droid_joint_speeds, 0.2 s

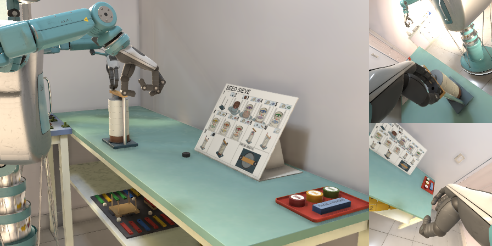R joints 77 95 -54 127 81 -71 35, 411 -401 1099, 0 0 -100, 100 0 0, 21, tips 16 21 106, 17 72 107, 6 44 74. L joints 88 82 -79 74 125 -91 -89, 407 494 1022, 1 0 -100, -13 99 0, 25, tips 14 -27 124, 24 -68 125, 7 -66 126. Torso joints 314. Base. Camera 251 -1492 1273, 24 95 -21, 97 -24 0

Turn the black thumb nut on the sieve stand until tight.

[0.00, 0.00, 0.00, 0.00, 0.00, 0.00, 0.00, 0.77, 0.000, 0.000, 0.000, 0.000, 0.000, 0.000, 0.000, 0.000, 0.000, 0.05, -0.65, 0.10, -0.66, -0.40, -1.17, -1.59, 0.90, 0.000, 0.000, 0.000, 0.000, 0.000, 0.000, 0.000, 0.000, 0.000, 0.000, 0.000, 0.000, 0.00]
